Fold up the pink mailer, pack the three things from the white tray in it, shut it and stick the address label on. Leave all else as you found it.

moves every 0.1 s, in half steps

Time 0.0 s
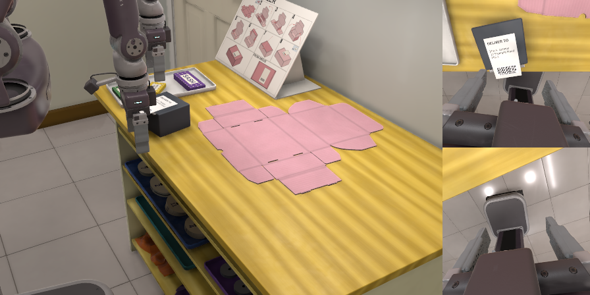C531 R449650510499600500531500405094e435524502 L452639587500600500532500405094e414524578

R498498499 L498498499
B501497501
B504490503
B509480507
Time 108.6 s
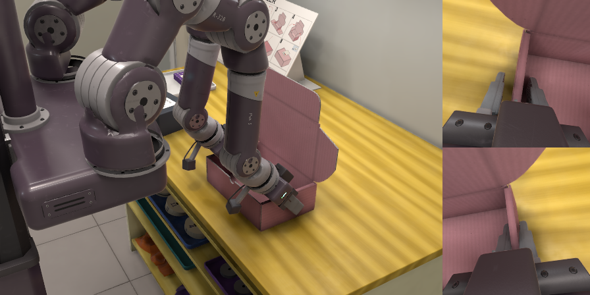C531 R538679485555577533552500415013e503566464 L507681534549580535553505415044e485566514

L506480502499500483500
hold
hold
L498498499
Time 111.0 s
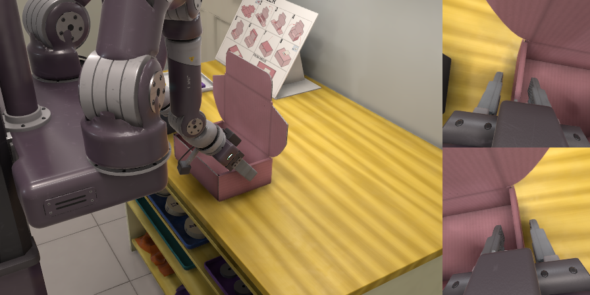C531 R511669510556576533551500414044e475556481 L483671561555577533551500414044e464560553

R482430450 L471432480
R507448433 L472438483
R526464418 L483462488
R535474410
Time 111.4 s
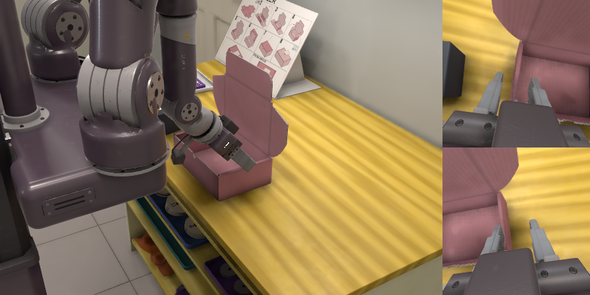C531 R511657497555576533551500414044e476544472 L477659557555577533551500414044e459548551

R534482421
R526486437
R513490464
L498498499
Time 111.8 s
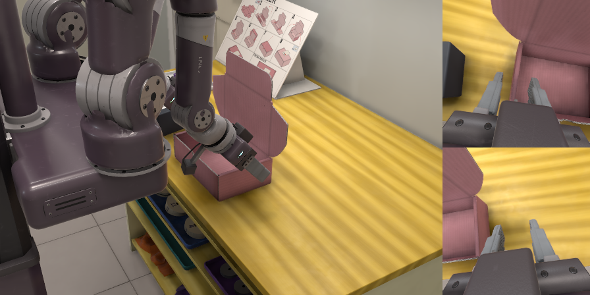C531 R516654484555577533551500414044e483540463 L478659557555577533551500414044e459548551

hold
hold
Le511504506
B497504495
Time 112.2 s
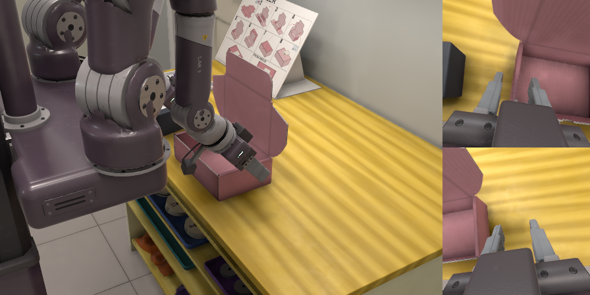C531 R516654484556577533551500414044e483540464 L478659558555577533551500414044e459548551

B492513486
R496498499 B487522475
B483530466
B478538457
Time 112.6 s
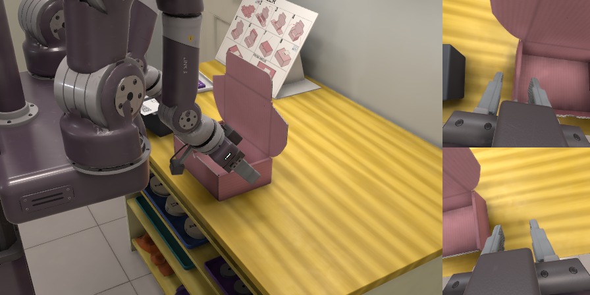C531 R509654482558577529544500410044e474540465 L476659558557577529545500411044e457548554

B475545450
B473550444
B470555438
B469557436
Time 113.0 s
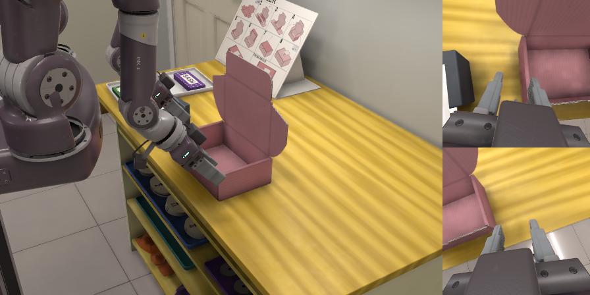C531 R492654481562577519529500404044e454540470 L472659562561577519529500404044e452548561

B468559435
B469558435
B470556437
B471553441
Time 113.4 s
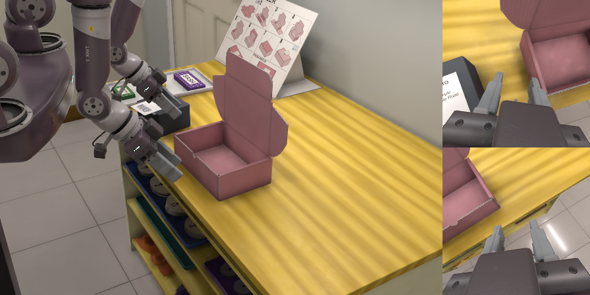C531 R473654484564576507511500401044e432540480 L467659567564577508512500401044e448548570

B473548446
B477542452
B481535461
B484527470
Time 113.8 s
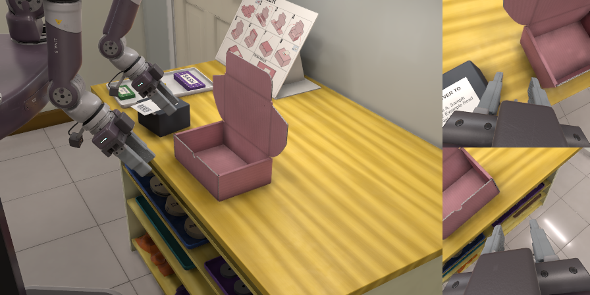C531 R456654490564576496494500400044e417541491 L465659573564577497495500400044e446548577

B489518480
B495509489
hold
hold
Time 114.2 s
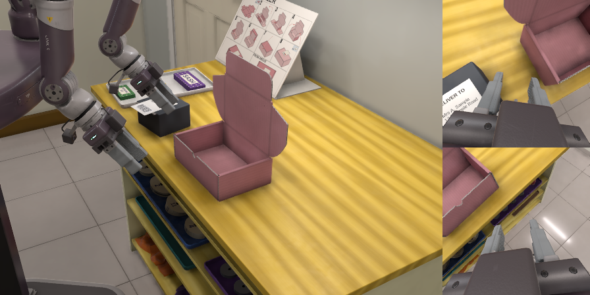C531 R452654491564576494490500400044e414541494 L464659574564577494491500400044e446548579

hold
R497498501
hold
hold
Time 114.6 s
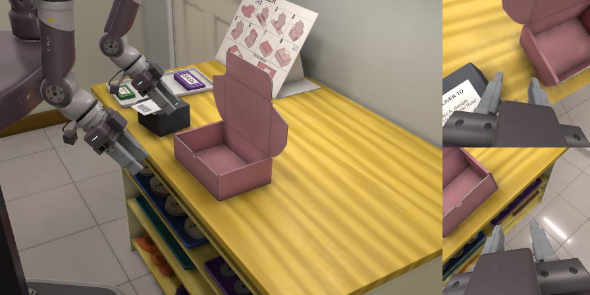C531 R453654491564576494490500400044e414540494 L465659573564577494491500400044e446548579

hold
L497498503500498500500
L491498527499490504500
L482496555499480510500
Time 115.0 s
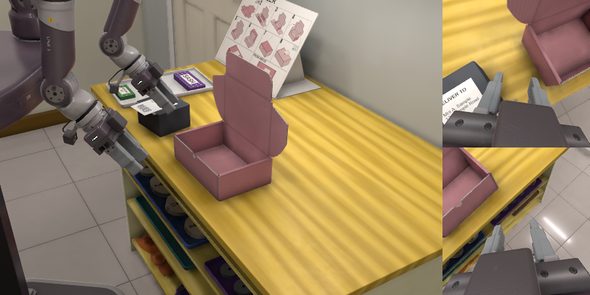C531 R453654491564577494490500400044e414540494 L464659574563577495492500400044e446548582

L476494583497468516500
L472494602496462520500
L468496607498460520500
L468496607498458520532
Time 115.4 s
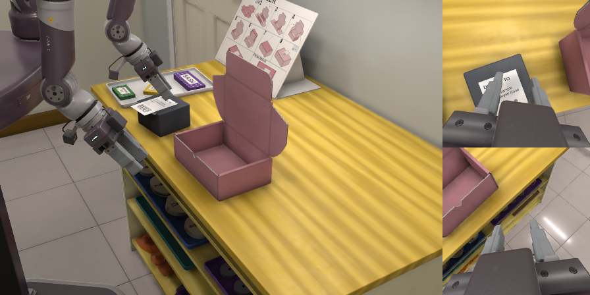C531 R453654491564577494490500400044e414540494 L459658594553584507517497401044e439541596

L470494608497456522500
L469496610495456522500
L470498606491450522500
L471502604486442523500
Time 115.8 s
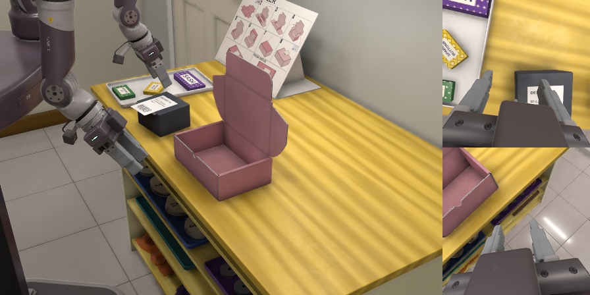C531 R453654491564577494490500400044e414540494 L452658620532593518552498415076e431535607

L472504602482440524500
L472504602479440521500
L472504602476440517500
L472506600474444515500
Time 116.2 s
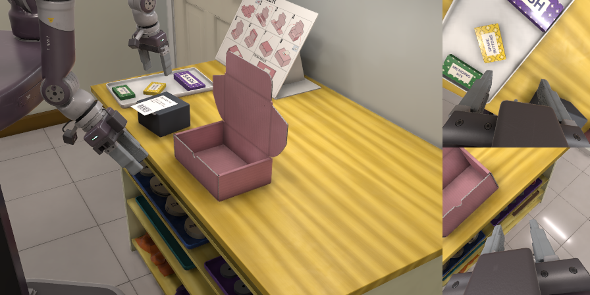C531 R453654491564577494490500400044e414540494 L446660643510599511584498446076e426537618

L471518590479450512500
L477532572486458512500
L487548542493476508500
L496554513
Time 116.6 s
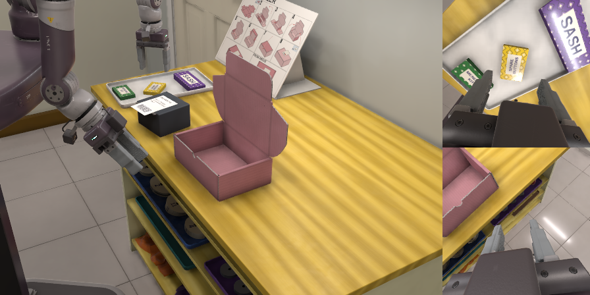C531 R452654491564576494490500400044e414540494 L441667659500600499597500474076e423549630

L498536499502500501500
hold
hold
hold
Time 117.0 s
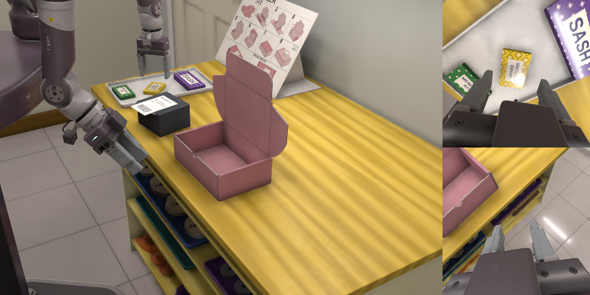C531 R453654491564577494490500400044e414540494 L441672659500600500597500474076e424553631

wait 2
L501498498
hold
L499496497
hold
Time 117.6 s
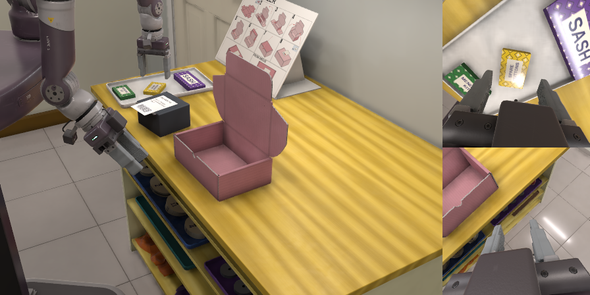C531 R453654491564577494490500400044e414540494 L441672659500600500597500474076e424553631

hold
hold
L496516499
L492532499500498500500
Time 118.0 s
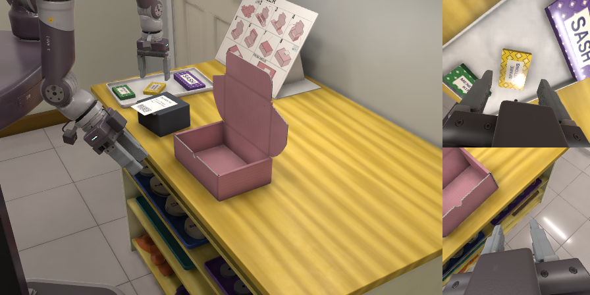C531 R452654491564577494490500400044e414540494 L441674658500600500597500474076e424554631

L492542499
L494544500500498500500
L496536499
L498524499
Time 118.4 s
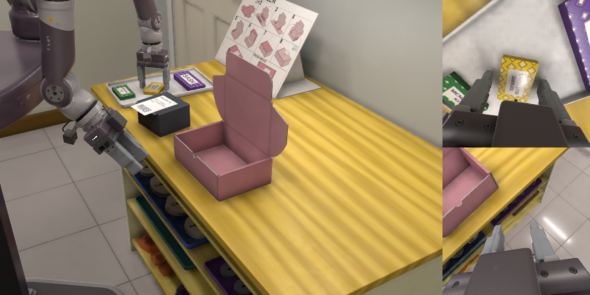C531 R453654491564577494490500400044e414540494 L440683659500600499597500475076e425562633

L498512499
hold
hold
L499498497500500500497
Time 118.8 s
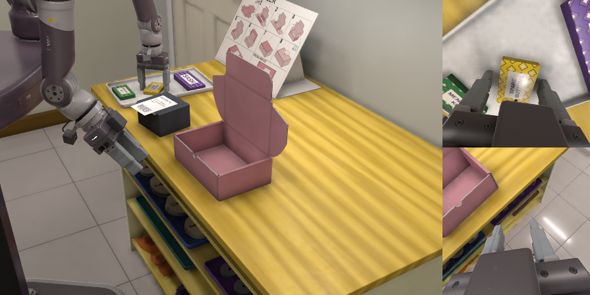C531 R452654491564577494490500400044e414540494 L440685659500600500597500475076e425564634

hold
L499498497500500500497
hold
L498498499500500500497
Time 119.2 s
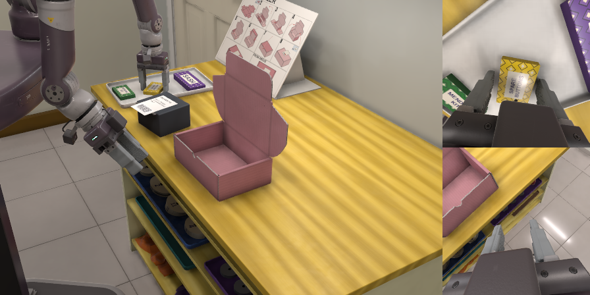C531 R453654491564577494490500400044e414540494 L440685659500600500597500475067e425564633

hold
L498498499500500500497
hold
L499498497500500500497
